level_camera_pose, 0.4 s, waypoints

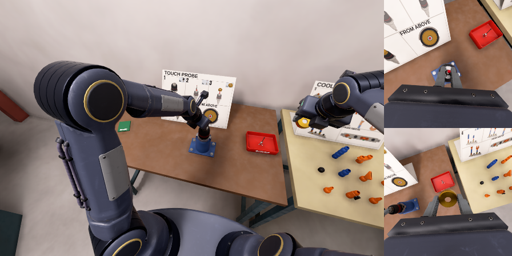R 376 385 346, 19 88 43, 89 3 -46, 45. L 57 540 470, 39 84 38, 70 0 -72, 12. Base. Head 10 50. Camera 743, 0 77 64, 100 0 0
R594596337519588543589503454045 L514635367539584538570500428012 B500500500 E500500

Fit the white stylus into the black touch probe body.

R594596336519588543589503454034 L515635367539584538570500429000
